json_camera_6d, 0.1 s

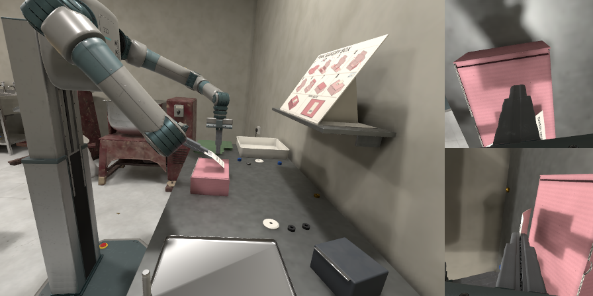R -79 15 971, 89 45 11, -46 85 25, 0. L -22 16 1072, -6 99 14, 100 6 -1, 0. Base. Camera 461, 6 -96 -28
{"right": {"position": [-0.079, 0.015, 0.971], "rotation": [-0.021, 0.274, -0.962, -0.462, 0.850, 0.252], "gripper": 0.000}, "left": {"position": [-0.022, 0.016, 1.072], "rotation": [0.022, -0.143, 0.989, 0.998, 0.065, -0.013], "gripper": 0.000}, "base": [0.000, 0.000, 0.000]}

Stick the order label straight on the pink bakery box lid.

{"right": {"position": [-0.079, 0.020, 0.972], "rotation": [-0.021, 0.278, -0.960, -0.455, 0.852, 0.257], "gripper": 0.000}, "left": {"position": [-0.021, 0.018, 1.068], "rotation": [0.022, -0.151, 0.988, 0.998, 0.066, -0.012], "gripper": 0.000}, "base": [0.000, 0.000, 0.000]}
